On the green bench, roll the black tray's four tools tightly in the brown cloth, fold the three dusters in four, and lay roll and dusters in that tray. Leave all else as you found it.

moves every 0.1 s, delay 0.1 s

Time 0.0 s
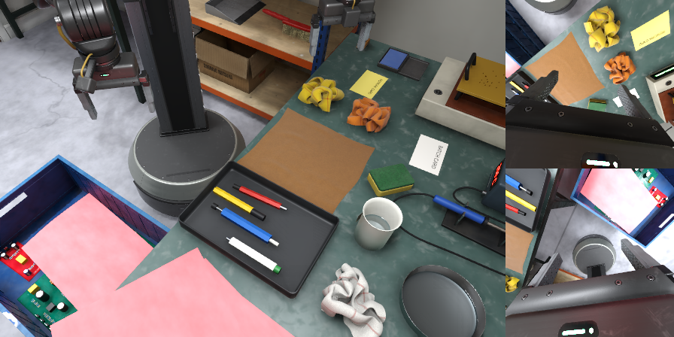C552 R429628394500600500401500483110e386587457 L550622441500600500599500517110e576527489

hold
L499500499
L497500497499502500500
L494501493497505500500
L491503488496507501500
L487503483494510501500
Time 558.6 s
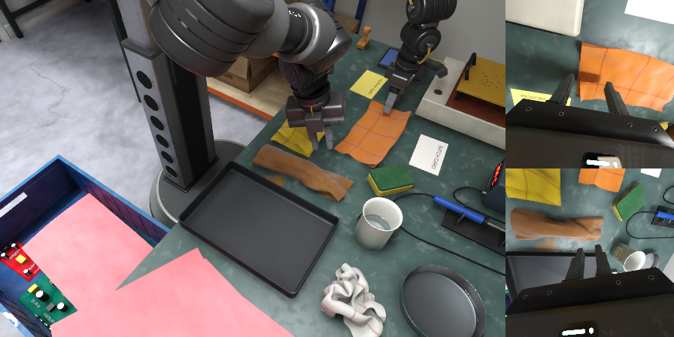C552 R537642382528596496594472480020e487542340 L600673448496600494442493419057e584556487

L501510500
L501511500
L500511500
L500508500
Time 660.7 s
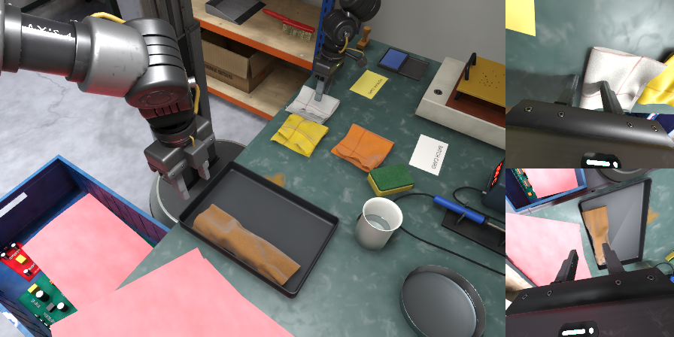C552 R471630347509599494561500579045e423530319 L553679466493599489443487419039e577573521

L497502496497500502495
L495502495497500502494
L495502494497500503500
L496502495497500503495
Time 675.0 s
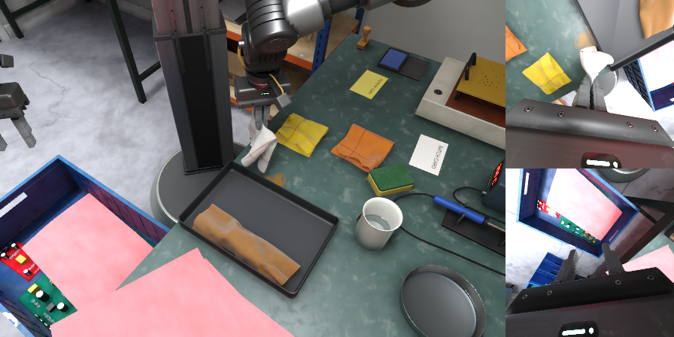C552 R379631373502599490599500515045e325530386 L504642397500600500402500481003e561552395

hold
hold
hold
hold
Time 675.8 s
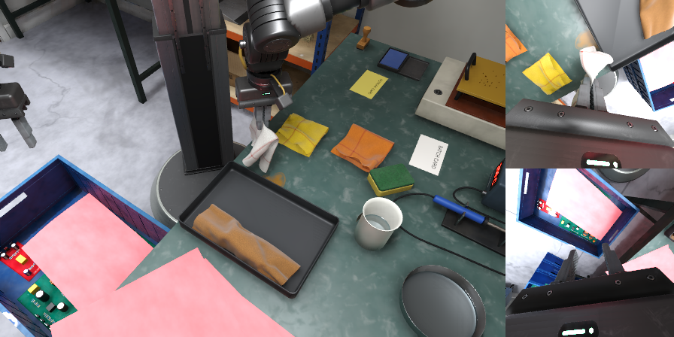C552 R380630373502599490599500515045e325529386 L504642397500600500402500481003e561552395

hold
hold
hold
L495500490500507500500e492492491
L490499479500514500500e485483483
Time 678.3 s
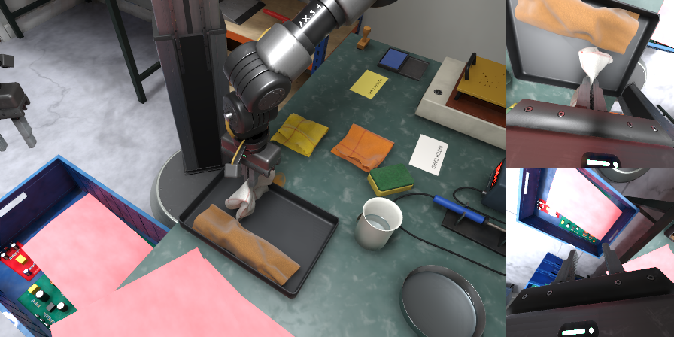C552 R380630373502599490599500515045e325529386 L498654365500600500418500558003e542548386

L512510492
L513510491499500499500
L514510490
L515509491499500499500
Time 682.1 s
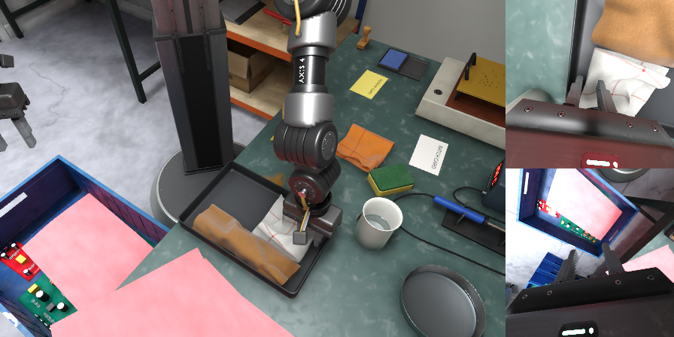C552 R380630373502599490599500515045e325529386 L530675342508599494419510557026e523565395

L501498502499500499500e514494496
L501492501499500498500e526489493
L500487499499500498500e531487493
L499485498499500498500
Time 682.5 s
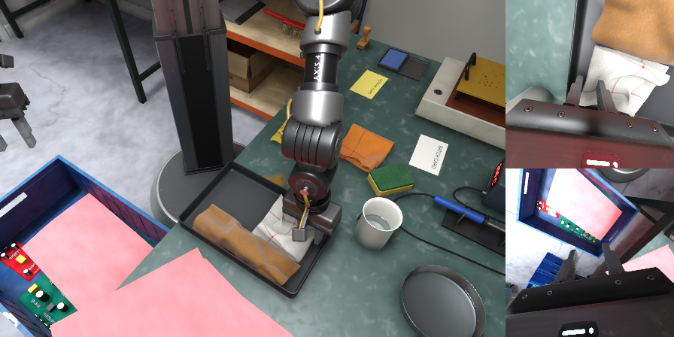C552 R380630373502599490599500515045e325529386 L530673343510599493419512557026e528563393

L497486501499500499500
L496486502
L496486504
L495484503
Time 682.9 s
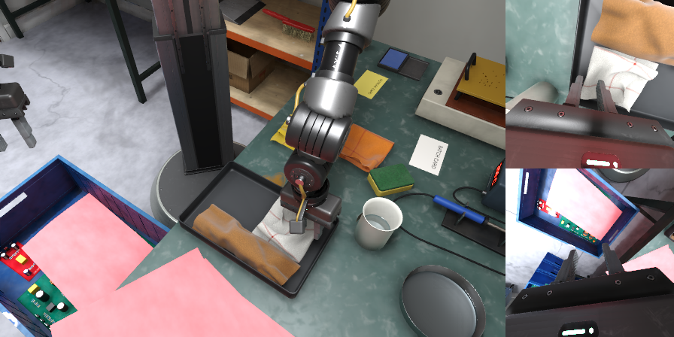C552 R380630373502599490599500515045e325529386 L529667343512599492419515557026e539558391

L495484505
L494485504
L497490503
L498496501
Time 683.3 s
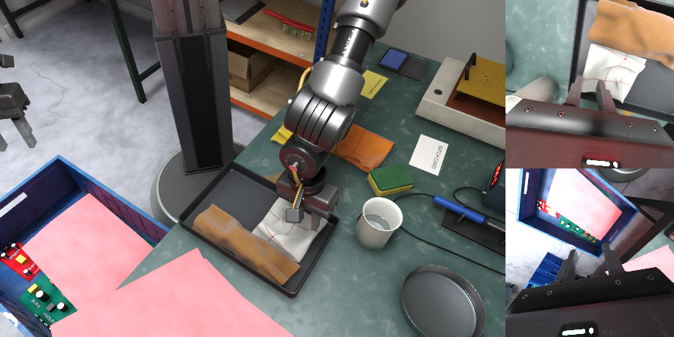C552 R380630373502599490599500515045e325529386 L527660345512599492419514557026e546553389

hold
hold
hold
L500509505501500501493
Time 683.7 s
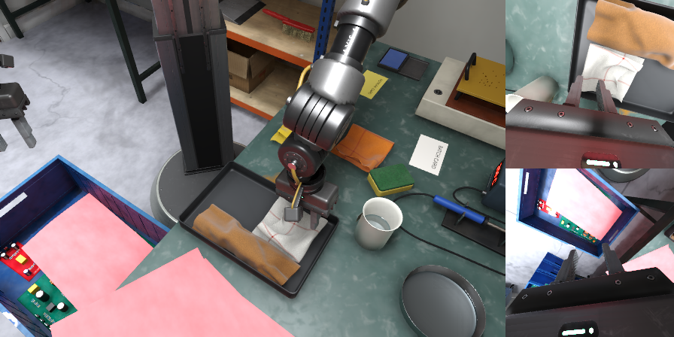C552 R380630373502599490599500515045e325529386 L527660345512599492419514557026e546553389

L500517509501500502500
L500520510502500503492
L500518508502500503500
L499516506501500503492
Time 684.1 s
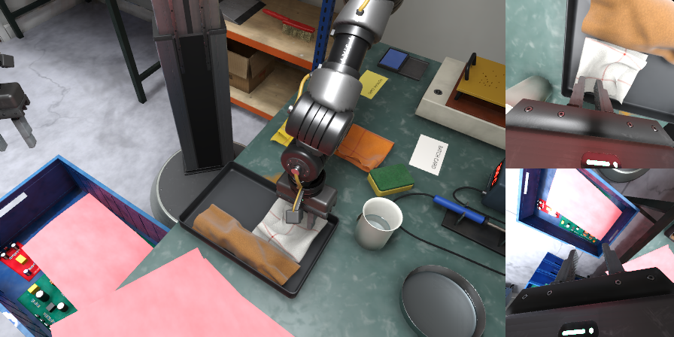C552 R380630373502599490599500515045e325529386 L527668348508600495419510557018e544557392

L499514504501500503500
L500512503501500502497
L500511502501500501500
L500510501501500501497
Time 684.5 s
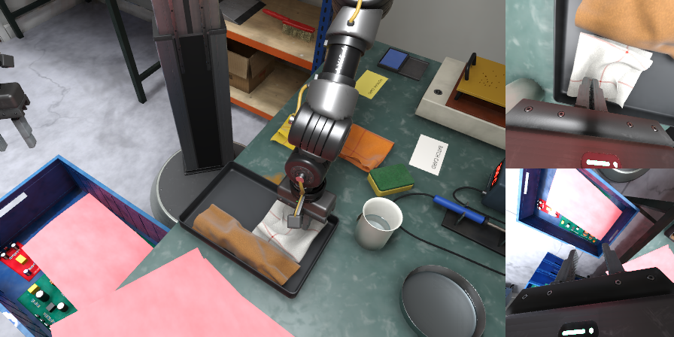C552 R380630373502599490599500515045e325529386 L526673350505600496418506557004e542560393

L499509500501500501500
L499507501501500501500
L499505501500500501500
L499503501500500501500
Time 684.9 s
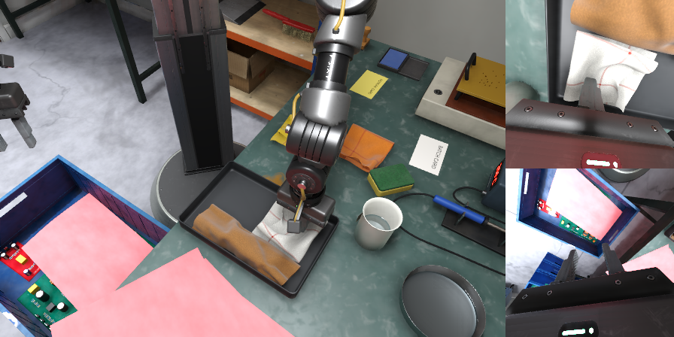C552 R380630373502599490599500515045e325529386 L526676350504600498418504557000e535563394

L497501502
L495500503
L494500504
L494500504501500501500
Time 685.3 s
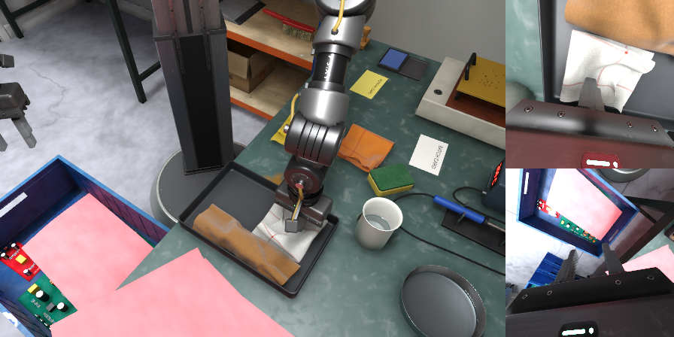C552 R380630373502599490599500515045e325529386 L525677351503600498418504557000e535564394

L494500504
L494500504
L494500504
L495500503
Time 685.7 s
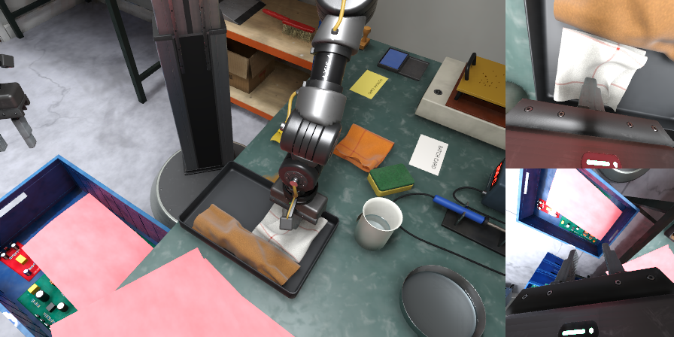C552 R380630373502599490599500515045e325529386 L522677353502600499418502557000e536564394

L496499503
L497495503
L499491502
L499488501
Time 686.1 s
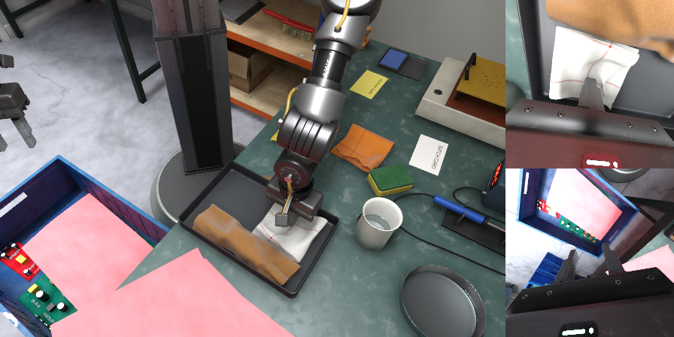C552 R380630373502599490599500515045e325529386 L520676354502600499418503557000e538563394

L498486502500500501507
L499485504500499500500
L499484505500497500510
L498482506500496500500
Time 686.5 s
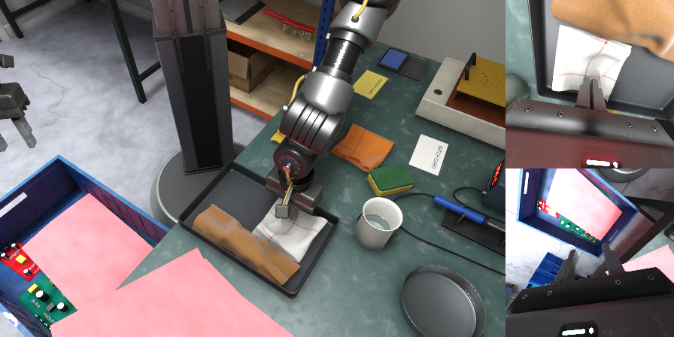C552 R380630373502599490599500515045e325529386 L520669355502600498417503556010e547559393

L498481508500496500504
L498480510500496499500
L499480510500496499500
L499487507
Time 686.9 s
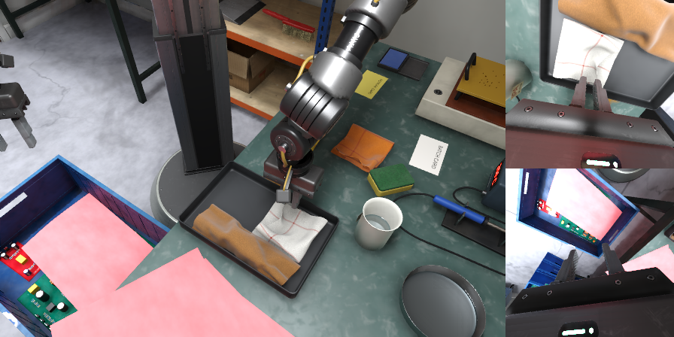C552 R380630373502599490599500515045e325529386 L519660359503600498414504551014e554555393

hold
hold
hold
hold
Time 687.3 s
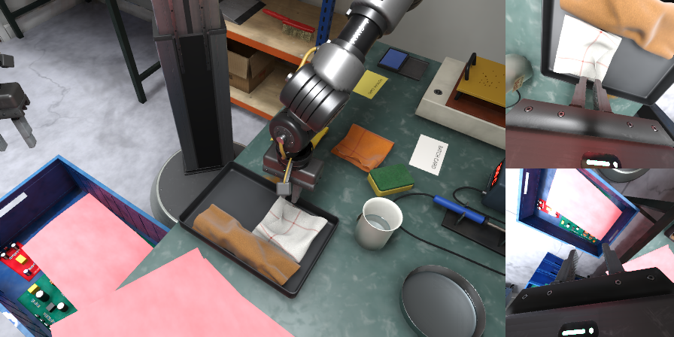C552 R380630373502599490599500515045e325529386 L519659360503600498414504550014e555554393

hold
L505508495
L509516489
L511519487
L509518488
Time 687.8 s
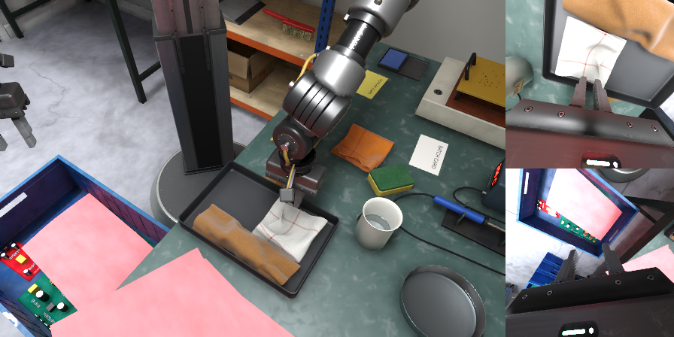C552 R380630373502599490599500515045e325529386 L521663357503600498414503550014e551557393

L508517490
L506514492
L505513494
L505512496
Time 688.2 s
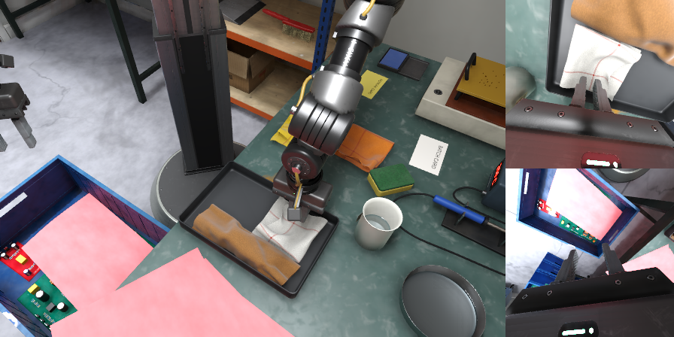C552 R380630373502599490599500515045e325529386 L524670352503600499414503550014e544560393

L503511497
L502509498
L501508499
L502507499
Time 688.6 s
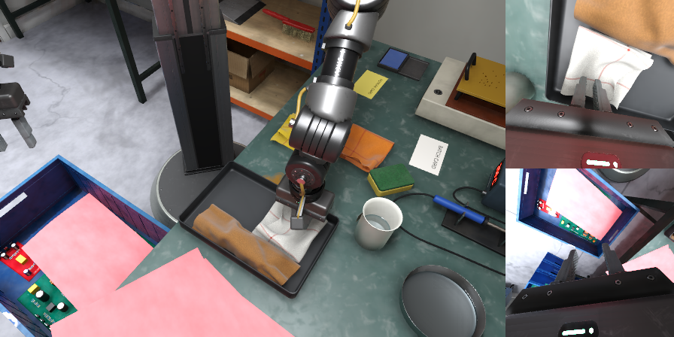C552 R380630373502599490599500515045e325529386 L525675351503600498414503550014e539563394

L501507500
L500506500
hold
hold
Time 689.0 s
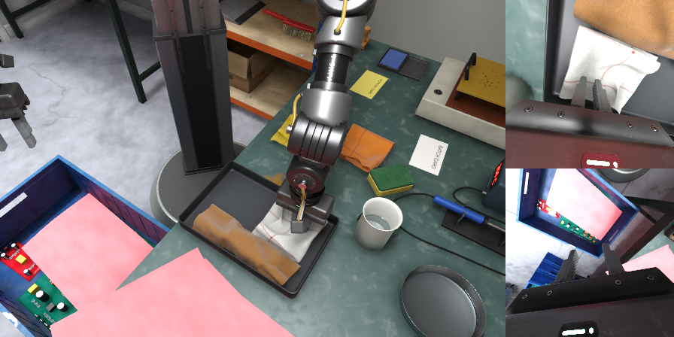C552 R380630373502599490599500515045e325529386 L526677351503600498414503550014e535565395

L499500501
L498501502
L496500502
L495500503
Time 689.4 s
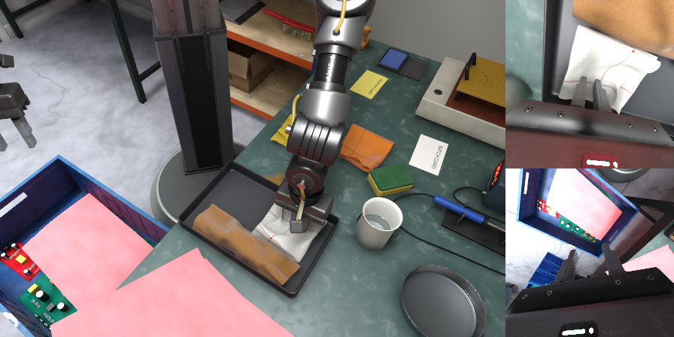C552 R380630373502599490599500515045e325529386 L525678352503600498414504550014e536565395

L495500504
L496501504
L495500504
L495500504
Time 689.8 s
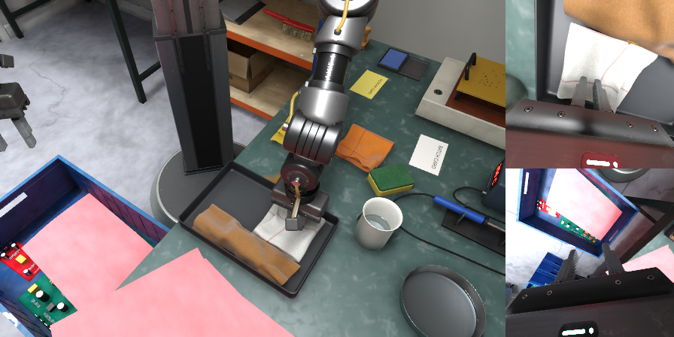C552 R380630373502599490599500515045e325529386 L523678353503600498414504550014e537564395

L495500504
L496501503
L496500503
L497500502
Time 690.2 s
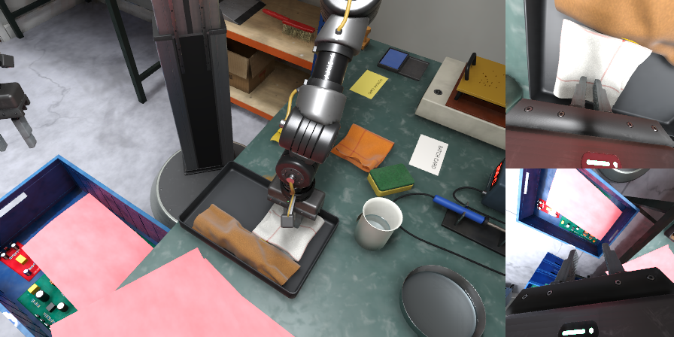C552 R380630373502599490599500515045e325529386 L521678354503600498414504550014e538565395

L498501501
hold
hold
hold
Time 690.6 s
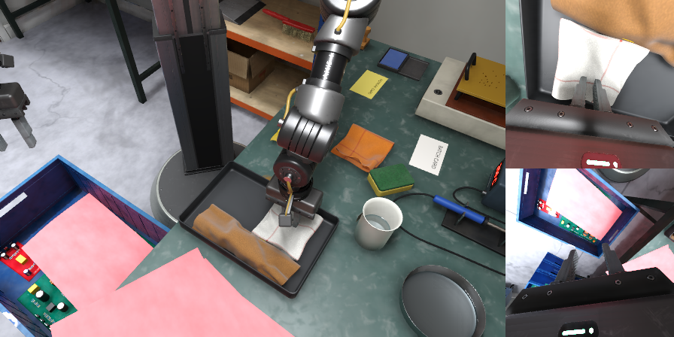C552 R380630373502599490599500515045e325529386 L521678355503600498414504550014e538565395

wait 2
L500495501
L500491501
L501488500
L501488501
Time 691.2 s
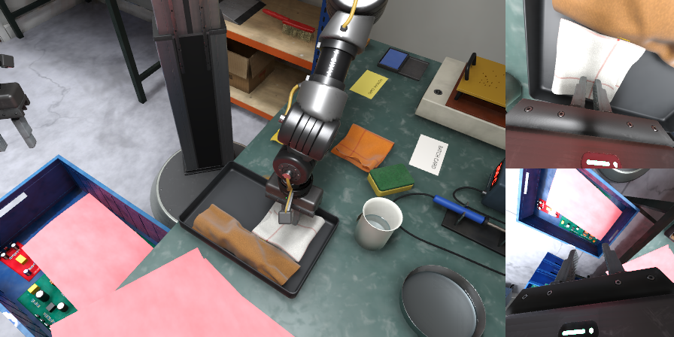C552 R380630373502599490599500515045e325529386 L520674355503600498414504550014e542563395

L501488500
L502489502500499500503
L501489505500495501500
L502487508500490502506
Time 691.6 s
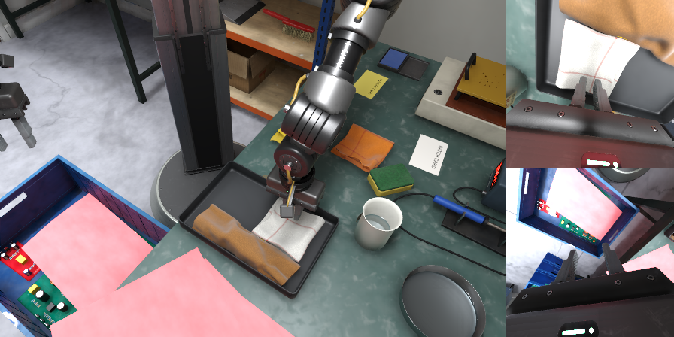C552 R380630373502599490599500515045e325529386 L521669356503600498412503547017e548560394

L503487513500488502500
L504487518500487502503
L505488523500487502500
L505489524499487502503
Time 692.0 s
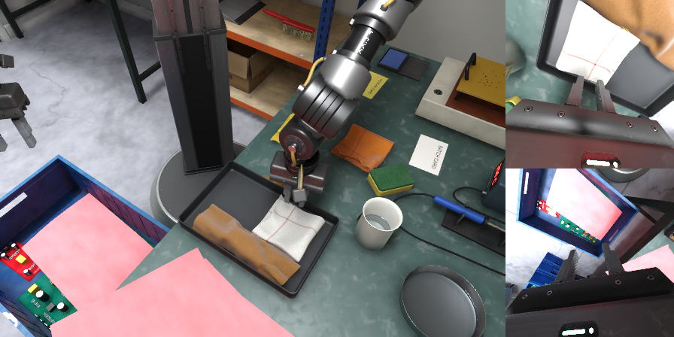C552 R380630373502599490599500515045e325529386 L523664363500600498405501530023e560559398

L505491525500487502500
L505494526500487502503
L506498526500487502500
L506500527500486502503
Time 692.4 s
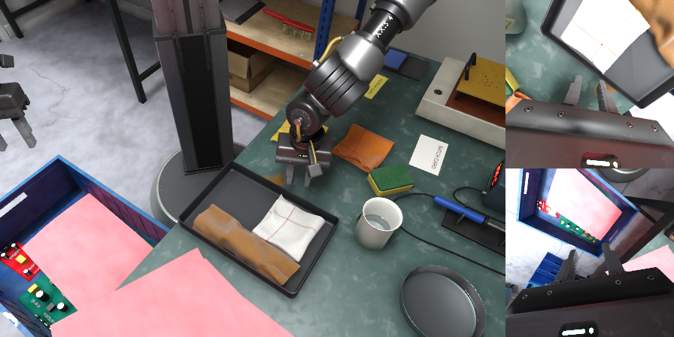C552 R380630373502599490599500515045e325529386 L525661373498600497401499513029e568559404

L506501529500485502500
L507501530500485501503
L507501532500485501500
L507501533500484502504
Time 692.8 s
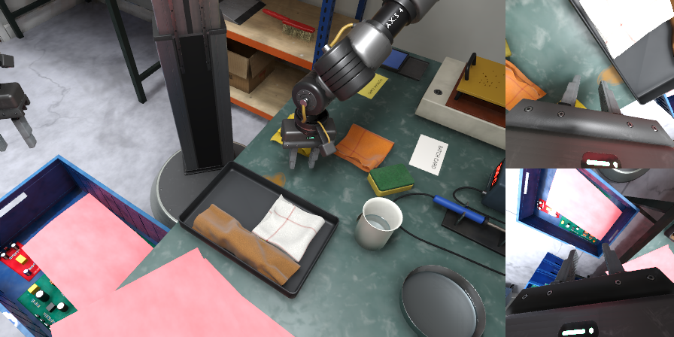C552 R380630373502599490599500515045e325529386 L528661385497600496400497491035e577562413

L507501534500485502500
L508501534500485501503
L508501534500485501500
L507501533500485501503
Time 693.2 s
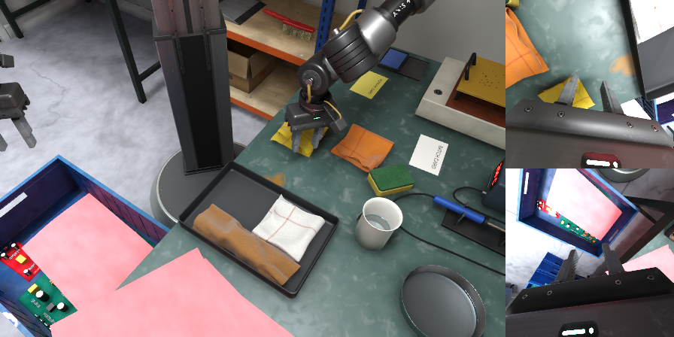C552 R380630373502599490599500515045e325529386 L532662401496600495406494466042e587564427

L507502532500485502500
L506502531500485502503
L506502529500485501500
L506502526499485501500
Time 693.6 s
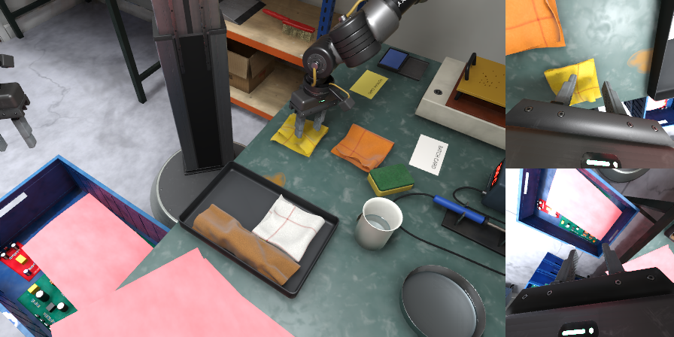C552 R380630373502599490599500515045e325529386 L534662415495600494416493446048e593565439

L506503524500487501500
L505505522500489501504
L504507521500490501500
L505508520500490501500
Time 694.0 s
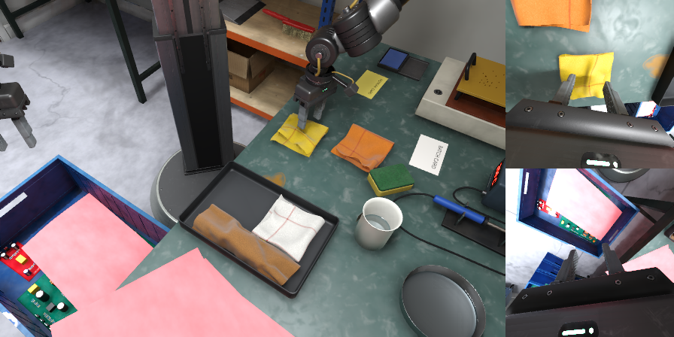C552 R380630373502599490599500515045e325529386 L537664424495600493428491432052e596565448

L505510519501490501500
L504512518501491501504
L503512516500491501500
L503512515500491501500
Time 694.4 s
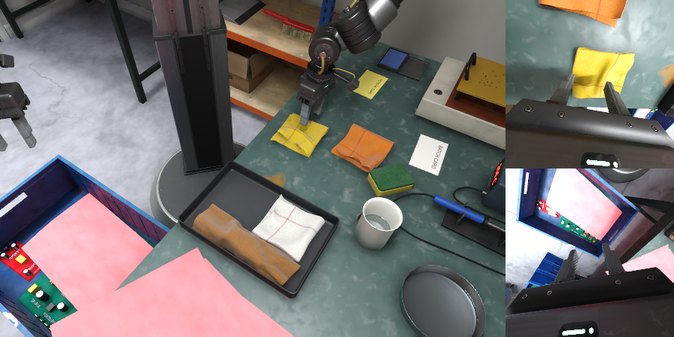C552 R380630373502599490599500515045e325529386 L539669432495600493438491422056e597566455

L502507509500494500500
L501502503
L500500500
hold
